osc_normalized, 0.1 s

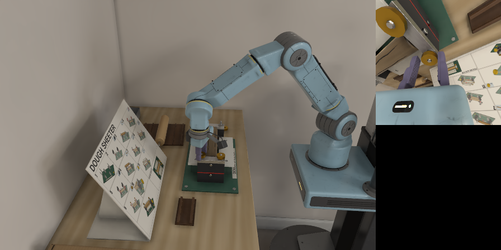R 569 205 125, -1 0 -100, 35 94 -1, 38. Base. Camera 521 1126 783, 8 -86 -50, -100 -9 -1

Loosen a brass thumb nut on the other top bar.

[0.023, -0.017, -0.001, 0.002, -0.001, -0.360, -0.06, 0.000, 0.000, 0.000]
